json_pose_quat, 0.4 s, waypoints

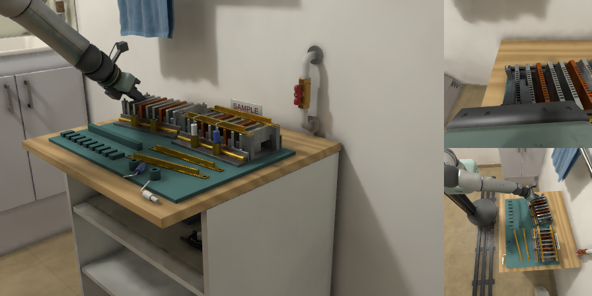R 661 -189 72, 75 14 -64, 18 -98 0, 8. Base. Camera -59 -1367 400, 62 71 -34, 75 -66 -2
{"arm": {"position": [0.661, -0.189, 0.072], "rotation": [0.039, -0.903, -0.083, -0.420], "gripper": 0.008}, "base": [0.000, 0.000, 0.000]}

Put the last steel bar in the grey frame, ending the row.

{"arm": {"position": [0.660, -0.189, 0.072], "rotation": [0.041, -0.902, -0.081, -0.422], "gripper": 0.023}}
